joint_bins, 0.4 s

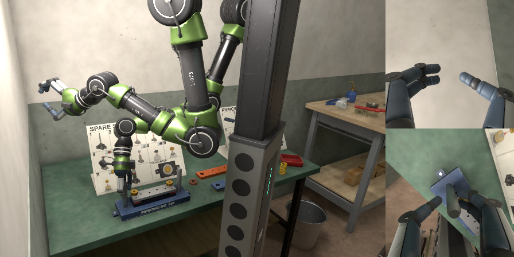R joints -59 15 70 34 -70 111, 295 229 883, 2 -6 -100, 50 -86 7, 28, tips 0 -23 146, 12 23 146, -12 22 146. L joints 18 -20 139 1 -66 -1, 512 357 1234, 96 29 4, 4 1 -100, 32, tips 0 25 129, 12 -24 131, -12 -24 131. Torso joints 790. Base. Camera -348 861 1489, 46 -81 -37, -86 -51 4

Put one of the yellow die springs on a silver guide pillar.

139 118 181 125 91 148 92 128 121 128 128 135 129 128 135 129 128 128 128 128 128 128 65 128 128 128 128 128 128 128 128 128 128 128 128 128
